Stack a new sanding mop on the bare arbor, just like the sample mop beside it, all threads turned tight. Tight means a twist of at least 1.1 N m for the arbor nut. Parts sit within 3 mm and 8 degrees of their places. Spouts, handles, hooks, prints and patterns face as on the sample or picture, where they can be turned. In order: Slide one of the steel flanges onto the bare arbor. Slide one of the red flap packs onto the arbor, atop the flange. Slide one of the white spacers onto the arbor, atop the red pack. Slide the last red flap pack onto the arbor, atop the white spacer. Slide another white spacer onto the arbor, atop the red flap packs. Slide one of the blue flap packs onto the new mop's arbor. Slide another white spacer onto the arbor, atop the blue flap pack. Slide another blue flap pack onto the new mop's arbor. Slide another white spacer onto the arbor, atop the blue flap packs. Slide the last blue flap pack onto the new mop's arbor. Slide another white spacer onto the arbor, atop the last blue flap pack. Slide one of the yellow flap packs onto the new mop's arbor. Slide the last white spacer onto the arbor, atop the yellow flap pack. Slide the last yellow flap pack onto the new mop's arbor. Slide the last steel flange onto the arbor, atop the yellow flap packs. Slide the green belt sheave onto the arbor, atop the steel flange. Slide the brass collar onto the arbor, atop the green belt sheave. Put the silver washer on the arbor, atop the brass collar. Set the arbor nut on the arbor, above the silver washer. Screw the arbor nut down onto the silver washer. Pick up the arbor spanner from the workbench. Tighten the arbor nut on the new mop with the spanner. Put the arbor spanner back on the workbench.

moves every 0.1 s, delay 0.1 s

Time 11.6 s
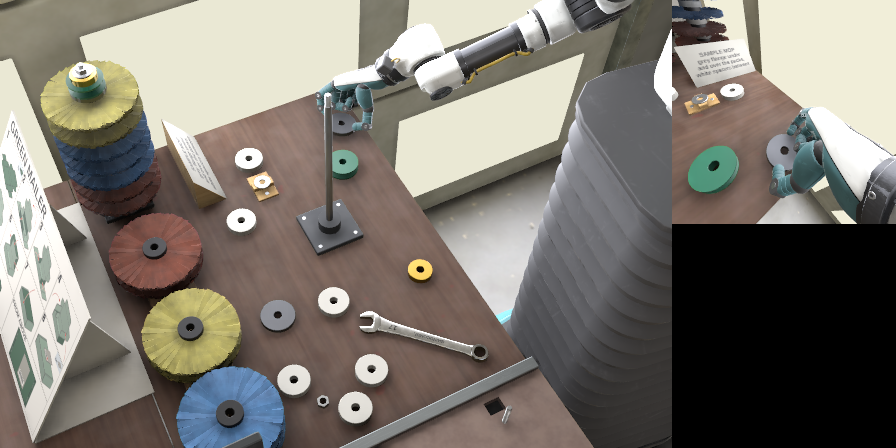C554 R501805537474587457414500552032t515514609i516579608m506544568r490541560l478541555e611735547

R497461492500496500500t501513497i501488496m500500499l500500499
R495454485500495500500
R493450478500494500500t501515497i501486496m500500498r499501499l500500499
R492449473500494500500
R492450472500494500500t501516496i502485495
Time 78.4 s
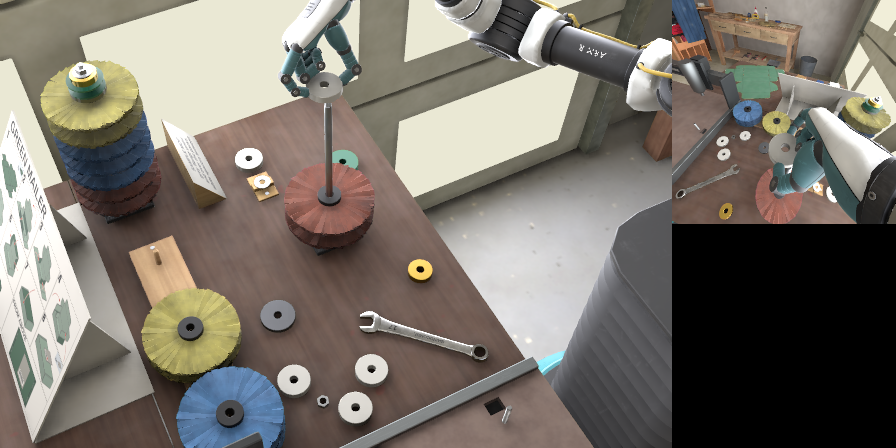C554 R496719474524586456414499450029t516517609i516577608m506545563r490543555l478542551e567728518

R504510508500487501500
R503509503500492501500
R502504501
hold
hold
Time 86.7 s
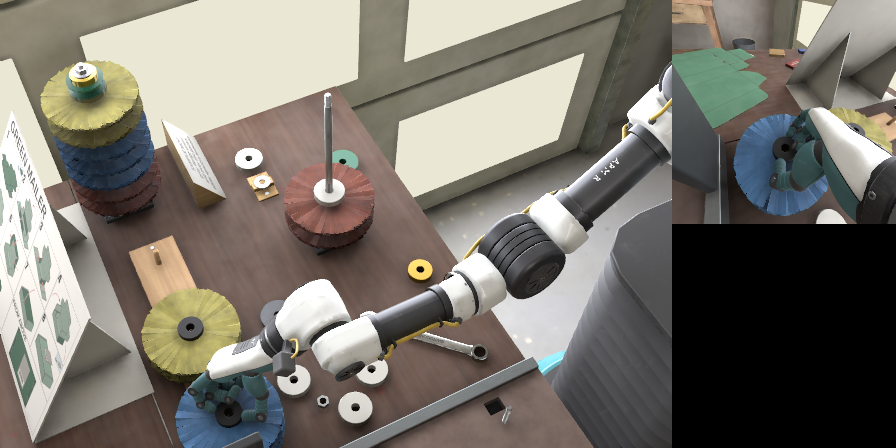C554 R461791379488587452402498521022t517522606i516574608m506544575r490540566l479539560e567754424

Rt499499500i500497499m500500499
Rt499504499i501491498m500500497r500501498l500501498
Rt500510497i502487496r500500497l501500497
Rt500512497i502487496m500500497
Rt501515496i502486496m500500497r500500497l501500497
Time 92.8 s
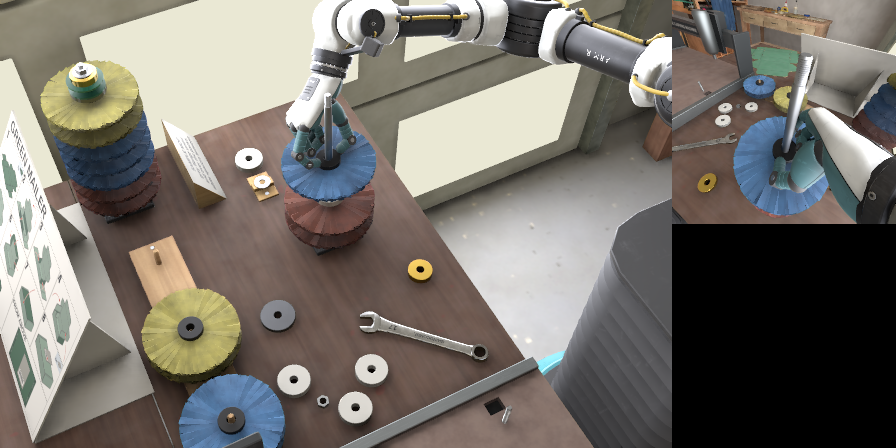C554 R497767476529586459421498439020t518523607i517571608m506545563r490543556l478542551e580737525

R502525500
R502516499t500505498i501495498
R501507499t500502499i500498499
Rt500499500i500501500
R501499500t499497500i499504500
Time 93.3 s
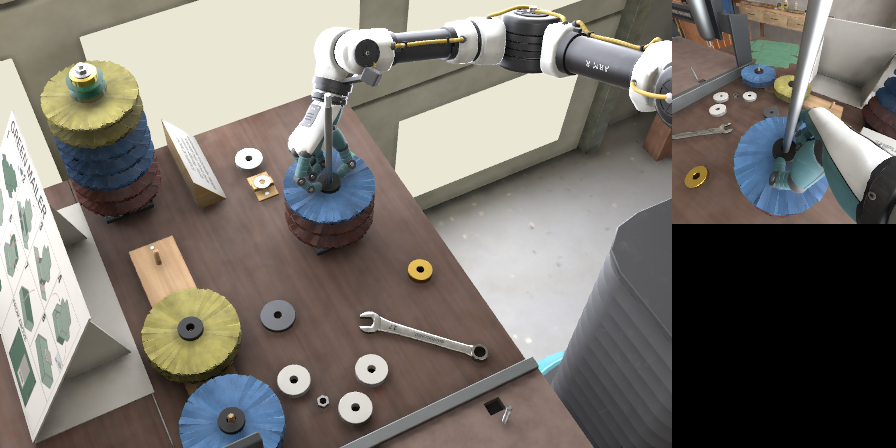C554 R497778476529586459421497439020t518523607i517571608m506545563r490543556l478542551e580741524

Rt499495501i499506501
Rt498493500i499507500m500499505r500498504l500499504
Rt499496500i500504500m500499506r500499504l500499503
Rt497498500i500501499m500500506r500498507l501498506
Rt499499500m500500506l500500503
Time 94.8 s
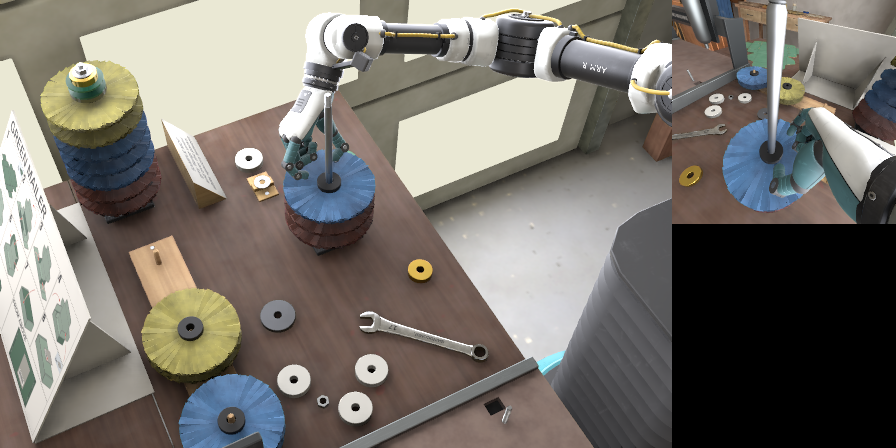C554 R491772482529587459421498439034t515513610i515581612m506543574r490540566l479539559e575742519

R473466493501502501500t500499502
R472462478502502501500
R477462465503502501500
R486465456503503501500
R495468450503503500500
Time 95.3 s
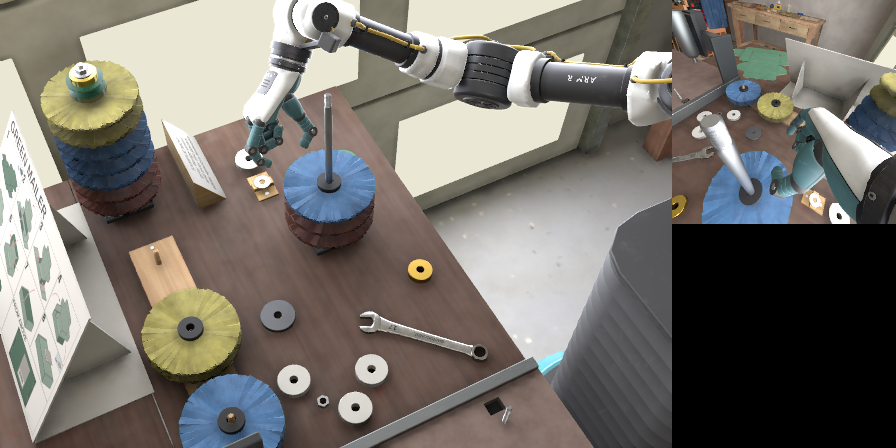C554 R478755470527588461419499442036t515512612i515582613m506543574r490540566l479539560e559741500

R504474447504503499500
R509481445504503499500
R512491443503503499500
R514500443503503499500
R517509445502503499500
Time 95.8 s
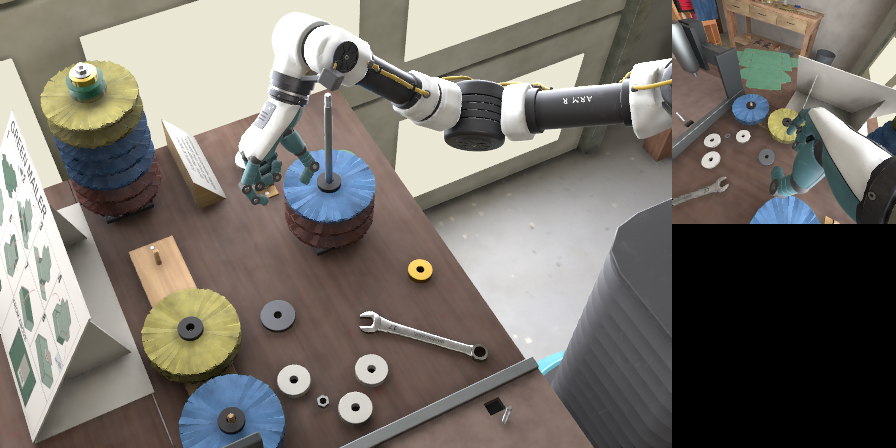C554 R482748442526590465416504447036t515512612i515582613m506543574r490540566l479539560e555748482

R518516448500503500500
R519524452498503500500
R520530455497504500500
R520534458497504500500
R520536460497504501500
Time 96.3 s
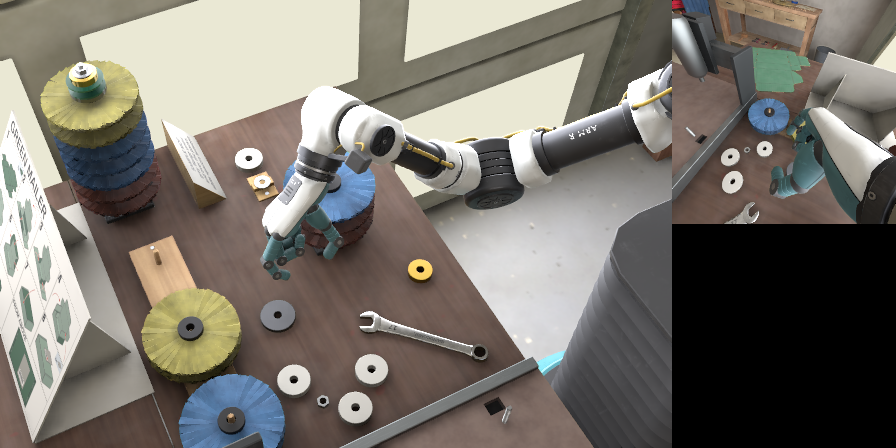C554 R490759420524589462413503452036t515512612i515582613m506543574r490540566l479539560e561761469

R520538462497504501500
R521540464497504501500
R521542465497505501500
R520543467498505501500
R520544469498505500500
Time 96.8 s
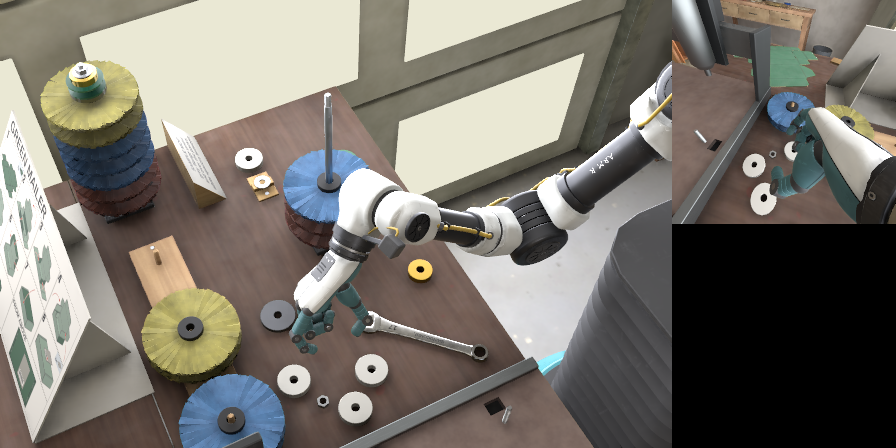C554 R501783399519587455409499459036t515512612i515582613m506543574r490540566l479539560e582779450

R519545471498506500500
R516544477499507501500
R511538485500506501500
R505525493500504501500
R502511498
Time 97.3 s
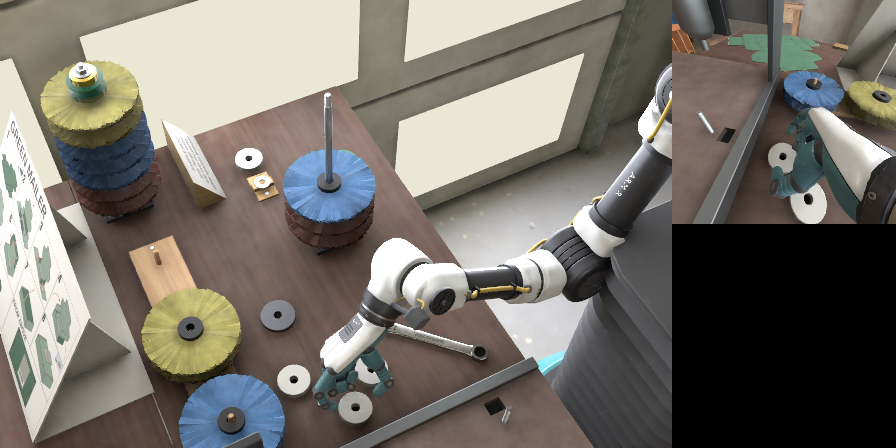C554 R507803389514586452405498469036t515512612i515582613m506543574r490540566l479539560e597785441

hold
R501498500
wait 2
R501503500501501500500
R501509501
R501512501
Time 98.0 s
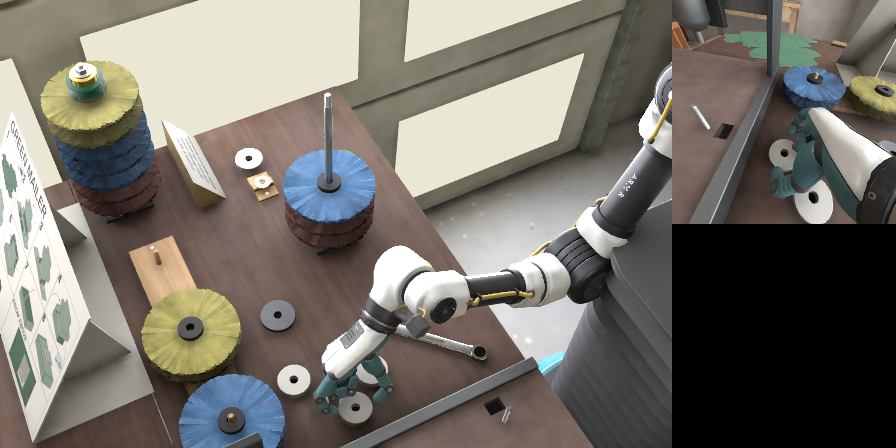C554 R507806389513587452405498470036t515512612i515582613m506543574r490540566l479539560e598785441

R501510500
R501505500
R501501500
hold
Rt500505495i501495495
hold
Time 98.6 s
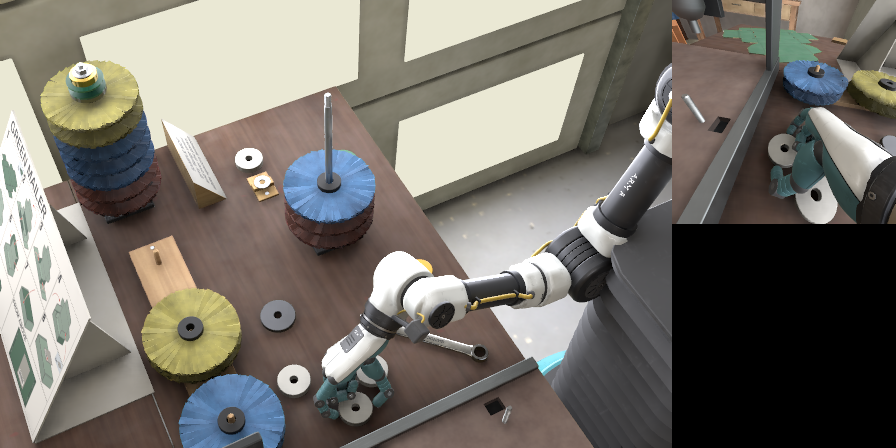C554 R507809389514587452405498470036t516512611i515582612m506543574r490540566l479539560e599786442

Ri501495496
Rt499500501i500498500
Rt499504501i500494499m500500498r500501498l500501498
Rt500509500i501489498m500500497r500500497l501500497
Rt501512499i502489497m500500497
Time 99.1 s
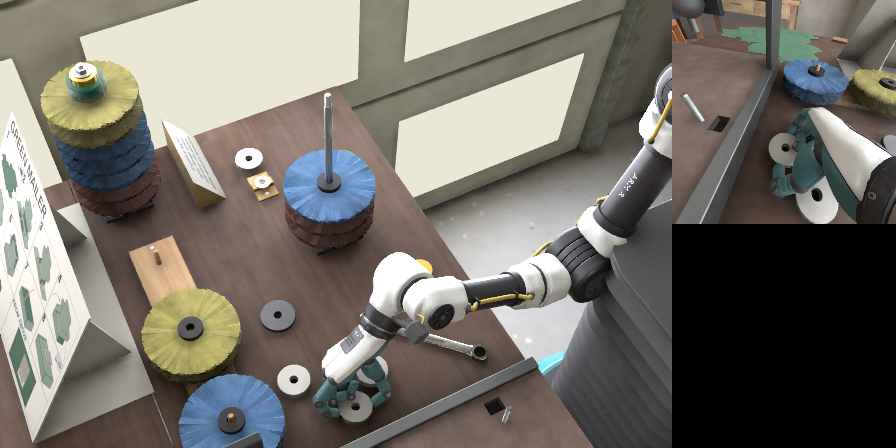C554 R507810389514587452405498470030t515515609i516578609m506543573r490540565l478539559e599786442

Rt502512498m500500497r500500497l501501497
Rm500500497r500500497l501501497
Rt501511498m500500497
Rm500500497r500500497l500500498
hold
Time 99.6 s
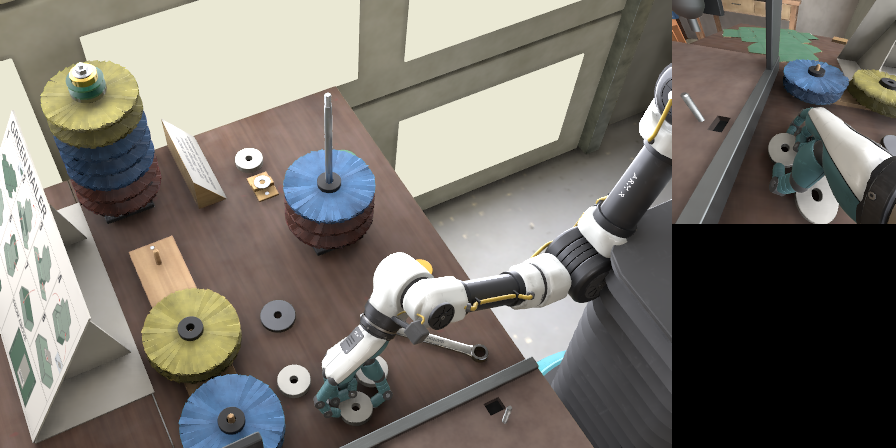C554 R507810389514587452405498470029t516516609i516577609m506543568r490540560l479540554e599786442

R501495500m500500497r500501497l500500498
R501490500
R501480500500499500500m500500497l500501498
R500470502500498500500m500501498r499501499
R498460509500496500500
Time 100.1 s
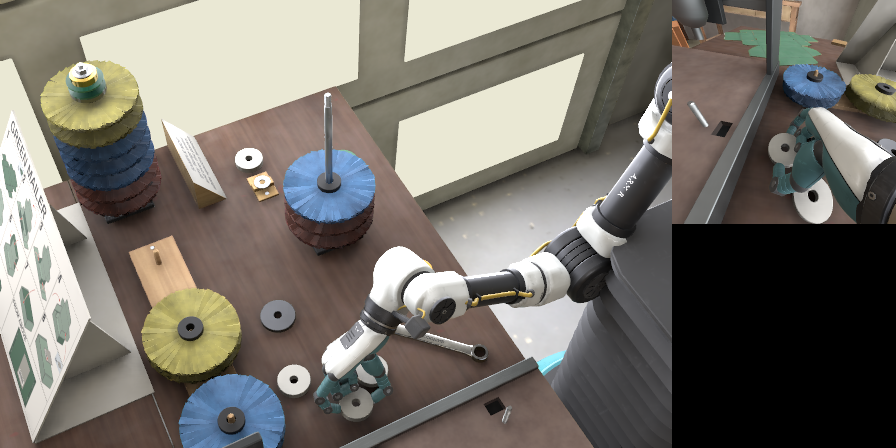C554 R507803389514587452405498469029t516516609i516577609m506544564r490541557l479541552e597785442

R497453519500494500500
R495450527500494500500t502511498m500501499r500501499l500501499
R495452532500494500500
R495452534500495500500
R495453535500495500500
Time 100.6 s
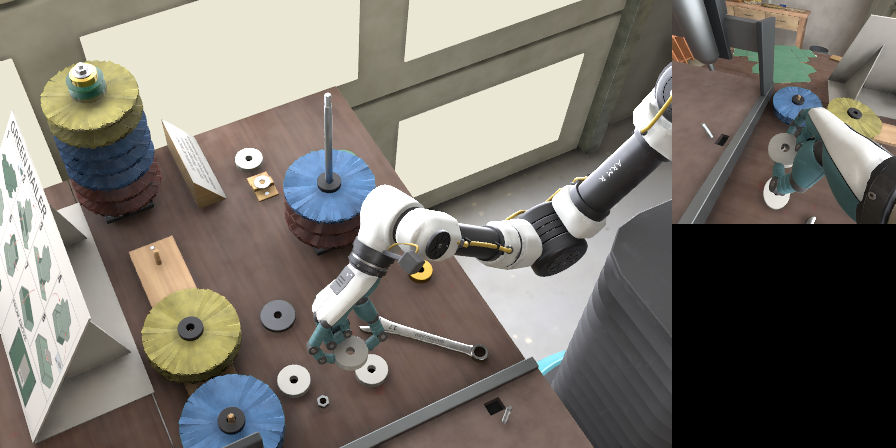C554 R504779403518587454408498460030t516516609i516577609m506545563r490542556l478542551e583780456

R495455535500495500500
R494455537500496500500
R495456537500496499500
R495456537500496500500
R495456538500496500500
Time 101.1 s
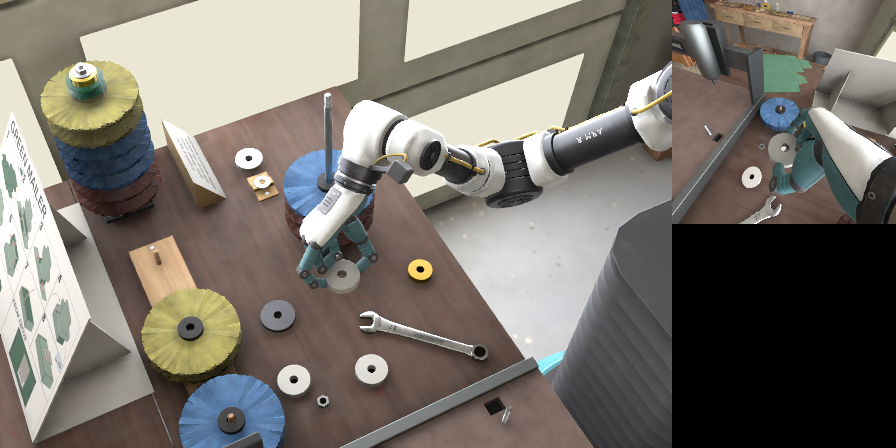C554 R501757423522587456412498453030t516516609i516577609m506545563r490542556l478542551e569767481

R496458538500497500500
R497458540500497500500
R497458540499497500500
R497459541499497500500
R497460542500497500500
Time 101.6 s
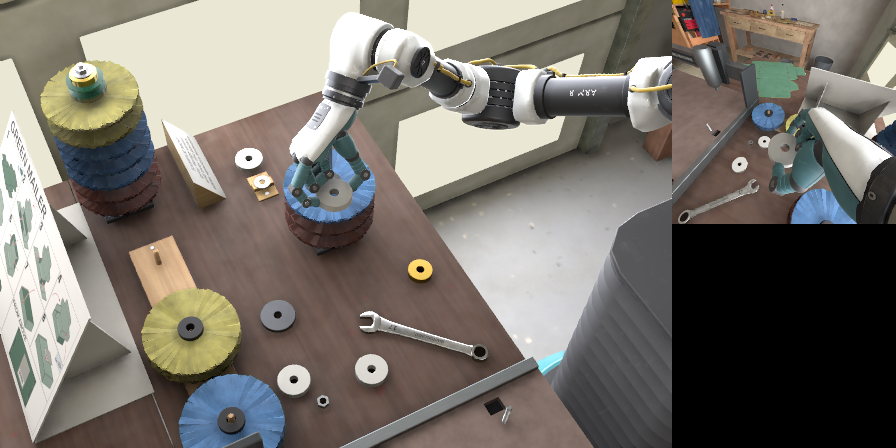C554 R499736444524587457414498448030t516516609i516577609m506545563r490542556l478542551e564746504

R499462542500497500500
R499463544500497500500
R500468546500497500500
R500474549500496500500
R501488543500495500500
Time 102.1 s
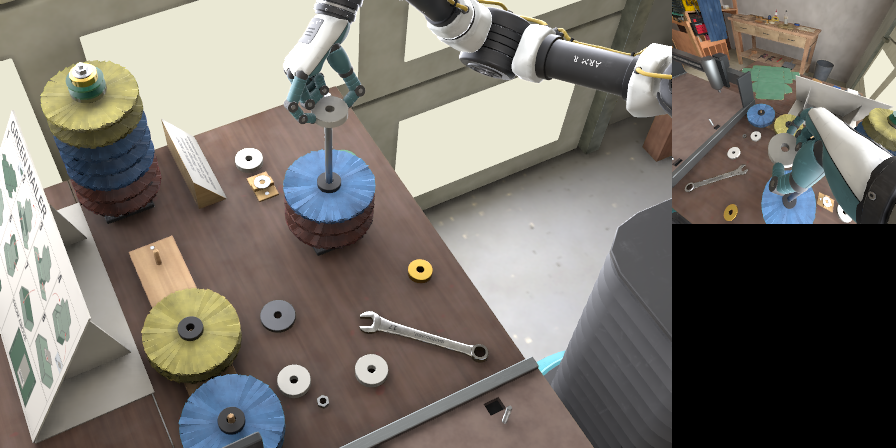C554 R498719468527587458418498443030t516516609i516577609m506545563r490542556l478542551e565730514

R501506529500495500500
R501513514501496500500
R501508505
hold
hold
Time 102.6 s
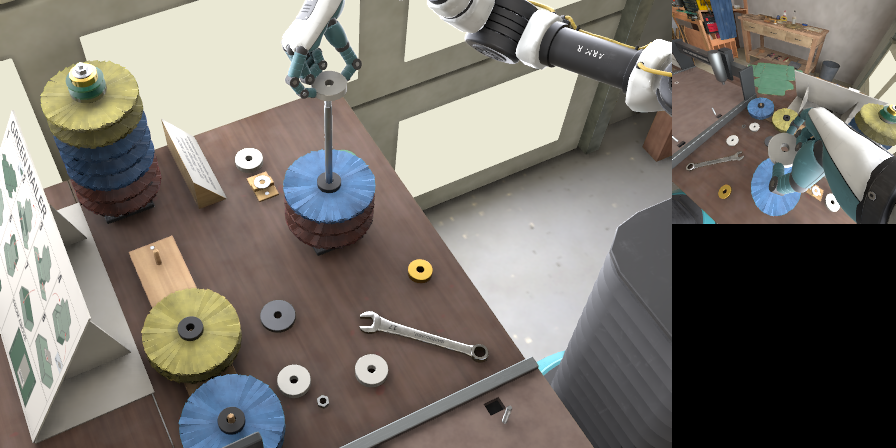C554 R497723476529587460421498439030t516516609i516577609m506545563r490542556l478542551e567728517

hold
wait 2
R500502500499500500500
R500506500
R500508500
R501509499
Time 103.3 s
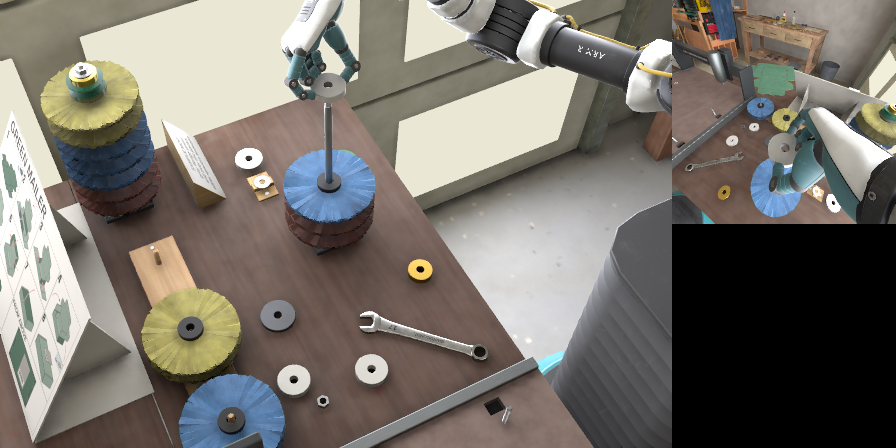C554 R497724477529586459421498439030t516516609i516577609m506545563r490542556l478542551e568728518

R502512499
R502516499
R502518500
R502520500
R502526499500500500500
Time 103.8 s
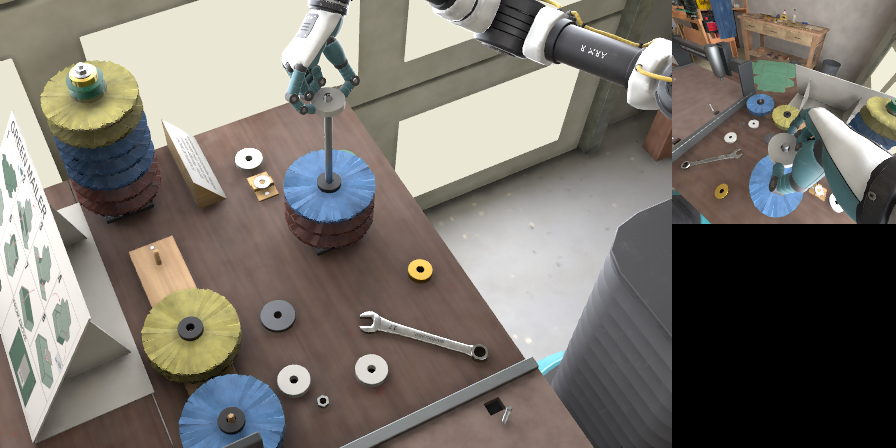C554 R497733477529587459421498439030t516516609i516577609m506545563r490542556l478542551e573729522

R501533499
R501542499
R501547499
R502549500
R502549499
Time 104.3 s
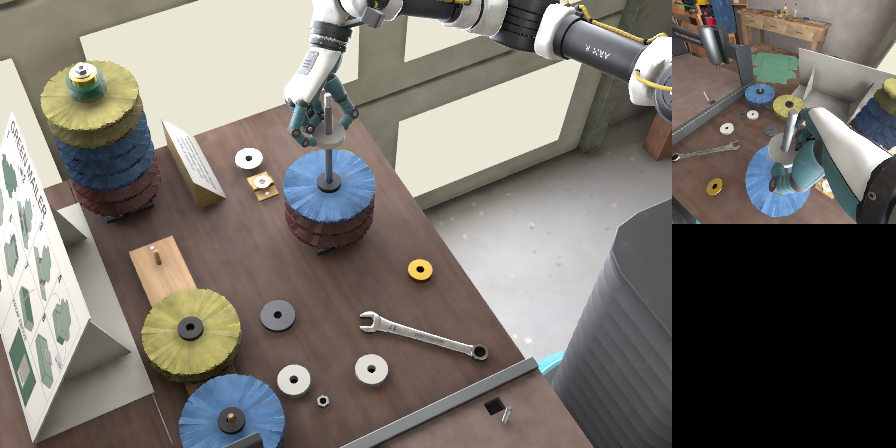C554 R497754476530586459421498439030t516516609i516577609m506545563r490542556l478542551e578732526

R502544499
R501538499
R501528500
R502518499t501509498i501493498r500501500
R502507499t500503500i500497500
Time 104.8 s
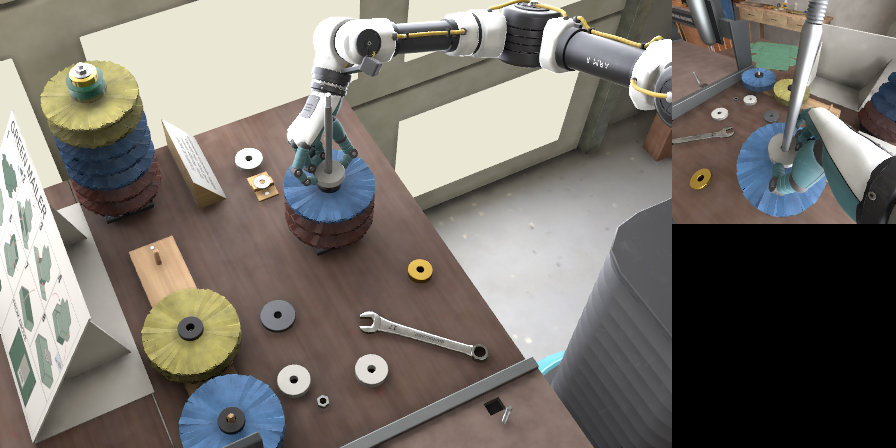C554 R497774476530586459421498439030t516516609i516577609m506545563r490542556l478542551e580739525

Rt500499502i500501502r500499500
Rt499497505i499502505r500499500
Rt499498504
hold
Ri500501501m500499502r500500501l500499501
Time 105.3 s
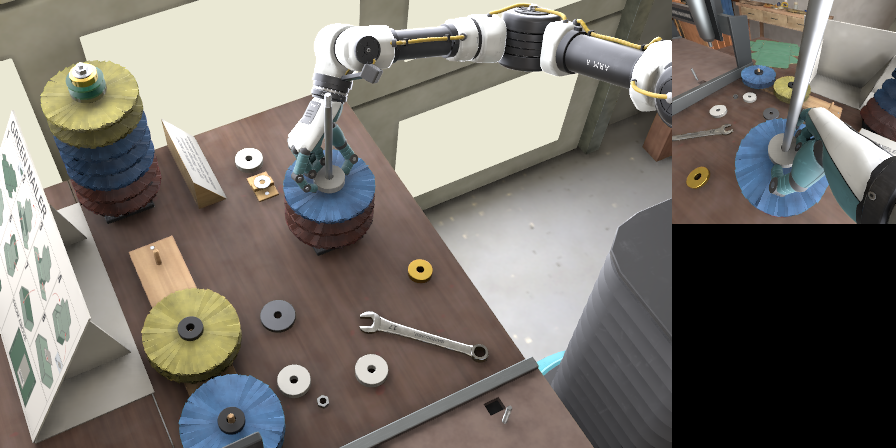C554 R497776476529586459421498439034t516513613i515580613m506545563r490542556l478542551e580740524

Rt500499500m500499505r500498503l501497503
Ri500502500m500499506l501498505
Rt500498500m500500506r500499505l500500504
Rm500500506l500500503
Rr500499503
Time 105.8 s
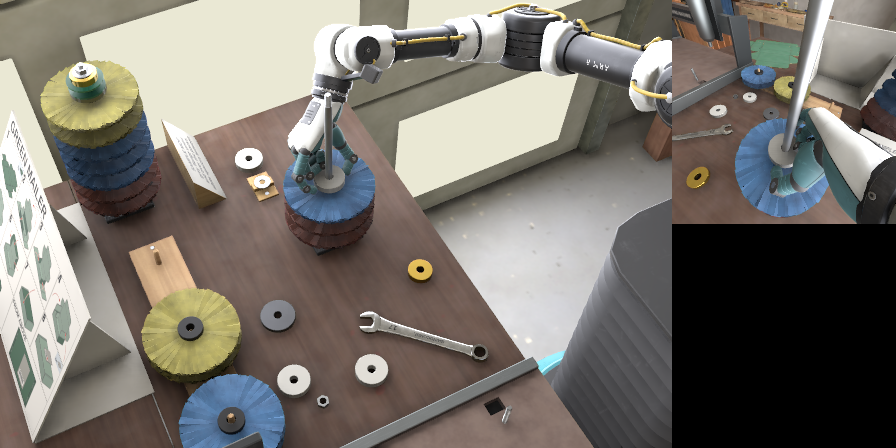C554 R497776476529586459421498439036t516512613i515582614m506544570r490540561l478540555e580740524

R498494504m500499503r500500502l500500502
R492487512m500500502r500500502l500500502
R487480517500501500500t500505494i500496494r500501504l501500503
R484474517499502500500m500500501
R482467508499504500500i501496495
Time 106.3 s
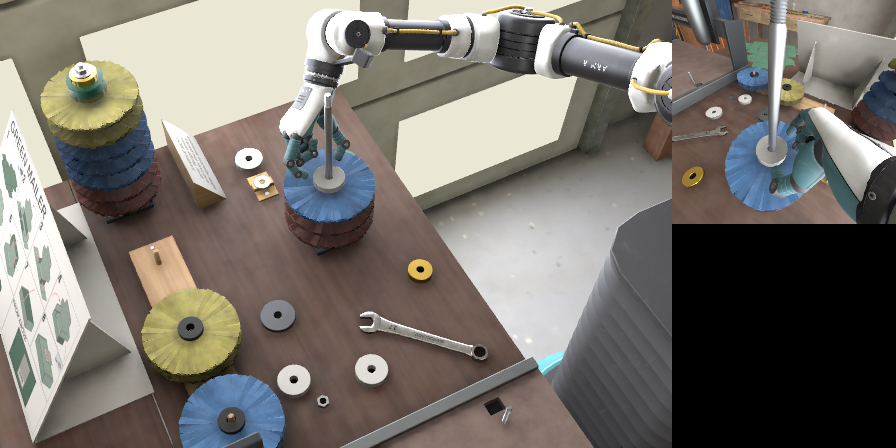C554 R492769482529586458420498440031t516515609i516578609m506544574r490540566l479539559e576740521

R481458493499506500500t500502499r499500500
R482455477499507500500t500501499
R483457465499507500500t500500499
R484464457500507500500
R484473452501507499500
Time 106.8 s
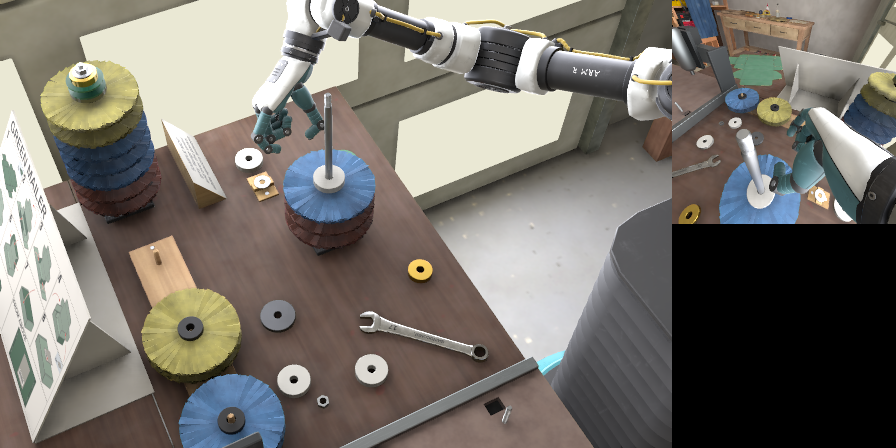C554 R482751473525585454414497449028t516517607i516577608m506544575r490540566l479539559e567740511

R483483448502508499500
R482492447504507499500
R483499446505507499500
R484504445505508499500
R486510445504510499500
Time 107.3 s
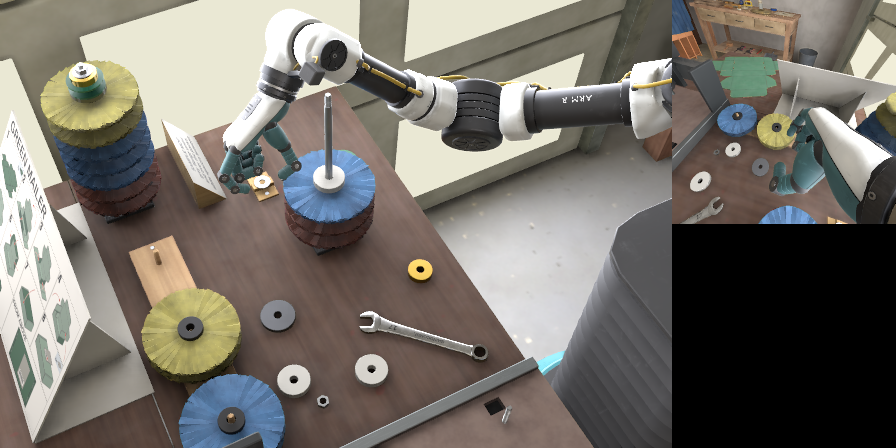C554 R472746443521587456408503462028t516517607i516577608m506544575r490540566l479539559e553745478

R487514447502510501500
R488519449501511501500
R489521449501512502500
R491523449501512502500
R492526450500512502500
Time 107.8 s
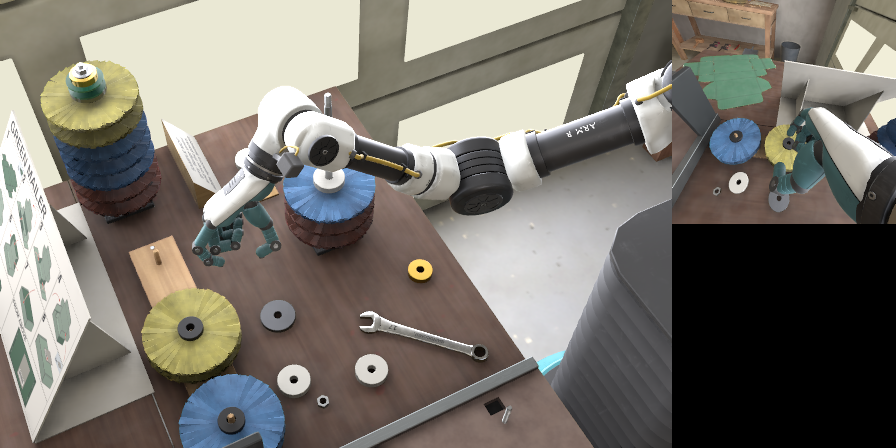C554 R465755419512589455402502479028t516517607i516577608m506544575r490540566l479539559e553749457

R493528452499512502500
R495531452499512502500
R497532454499513502500
R498534456498513501500
R500537457498513501500
